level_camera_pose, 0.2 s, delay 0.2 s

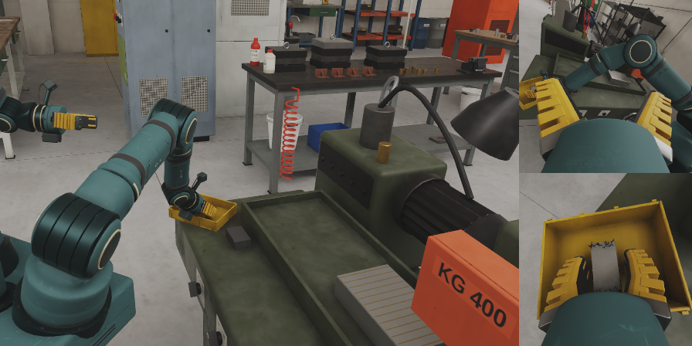R -154 747 1298, 30 68 66, 91 0 -42, 50. L -400 377 1056, 100 7 4, 6 -31 -95, 87. Camera 732, 2 42 91, 100 -5 0
R461687574530568566591500458050 L400594514600507504506469405087

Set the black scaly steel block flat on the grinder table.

R461684574529568567592500461064
